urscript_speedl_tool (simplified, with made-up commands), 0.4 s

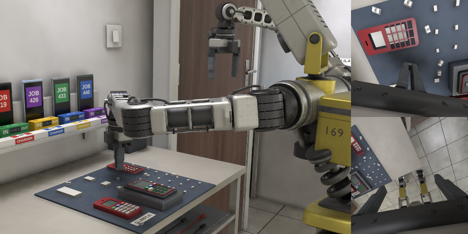R 169 134 1375, 0 100 0, 73 0 68, 110. L -172 416 1220, 0 100 0, 52 0 -85, 7. Base. Camera 466, 0 20 98, 100 -2 0

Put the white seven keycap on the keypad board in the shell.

right: speedl(in_tool([0.000, 0.000, 0.000, 0.00, 0.00, 0.00]), a=5)
right: rq_move(0)
left: speedl(in_tool([0.007, 0.235, -0.065, 0.00, 0.00, -0.42]), a=5)
left: rq_move(244)
set_base([0.000, 0.000, 0.000])
